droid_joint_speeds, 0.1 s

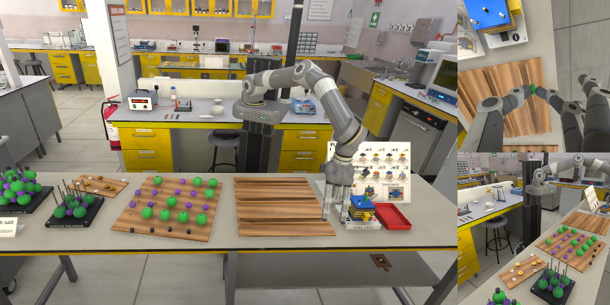R joints -58 65 -35 53 10 83 -8, 595 500 158, 0 0 -100, 98 22 0, 7, tips 0 -18 175, 30 94 176, 0 13 177, -30 94 176. Torso joints 874. Base. Camera 1439 427 775, -80 -33 -49, -40 92 3

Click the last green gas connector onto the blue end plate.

[0.00, 0.00, 0.00, -0.01, 0.00, 0.00, 0.00, 1.00, 0.000, 0.000, 0.000, 0.000, 0.000, 0.000, 0.000, 0.000, 0.000, 0.000, 0.000, 0.000, 0.000, 0.000, 0.000, 0.37]
